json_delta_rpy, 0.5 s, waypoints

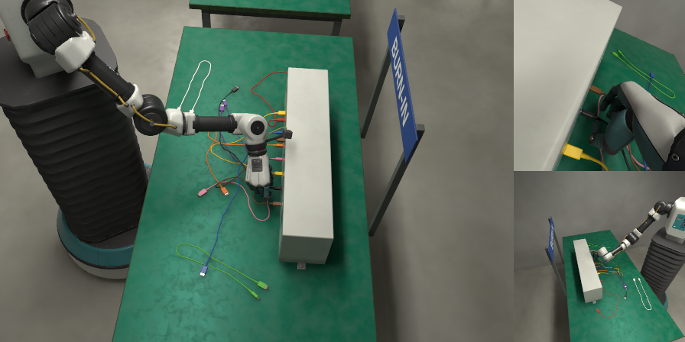R 439 -562 41, 24 -17 -95, -57 -82 0, 10, tips 18 29 106, 17 65 108, 7 44 74, -10 40 66, -21 39 59. Base. Camera -26 -1264 1344, 29 50 -82, 88 -47 3

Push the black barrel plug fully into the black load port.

{"arm": {"position": {"x": 1.0, "y": -0.5, "z": -1.8}, "rotation": {"roll": 0.0, "pitch": -0.1, "yaw": -0.6}, "grip": 0.03, "thumb": {"thumb_x": 0.0, "thumb_y": 5.0, "thumb_z": 0.0}, "index": {"index_x": 1.0, "index_y": -5.0, "index_z": 0.0}, "middle": {"middle_x": 0.0, "middle_y": 0.0, "middle_z": 0.1}, "ring": {"ring_x": 0.0, "ring_y": 0.0, "ring_z": 0.1}, "little": {"little_x": 0.3, "little_y": 0.0, "little_z": 0.1}}, "base": {"forward": 0.1, "left": 0.0, "turn_left": 0.0}}
